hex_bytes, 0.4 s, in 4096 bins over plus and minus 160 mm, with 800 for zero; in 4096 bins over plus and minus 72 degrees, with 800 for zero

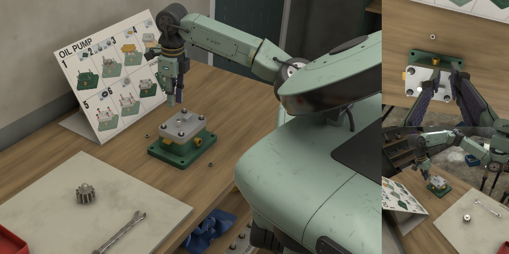R -46 713 1165, -1 100 0, 41 0 91, 19. Base. Camera 848, 1 57 82, 100 -1 0

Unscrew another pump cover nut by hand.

6D38BB8027F2801918D79800800800
